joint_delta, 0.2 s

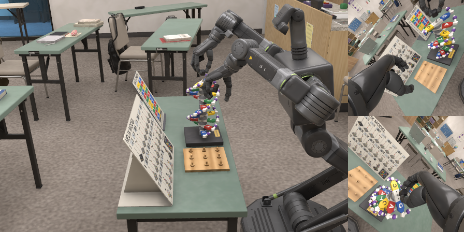R joints 136 28 -89 107 91 -84 69, 461 -30 334, 0 0 -100, 98 21 0, 16, tips 16 30 124, 24 61 126, 6 62 125, -10 43 56, -22 42 51. L joints 143 70 -97 119 107 -76 24, 420 240 315, -2 -3 -100, -87 50 0, 50, tips 15 -14 125, 24 -80 125, 6 -79 125, -10 -40 66, -22 -39 60. Torso joints 175. Base. Camera 553 1537 821, 2 -91 -41, -100 -1 -3

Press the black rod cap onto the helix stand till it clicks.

R496500498506495503506485t502514496i498490497m500494498r500500500l500500500 L500500500500500500500499t500500500i500500500m500500500r500500499l500500499 B500500500
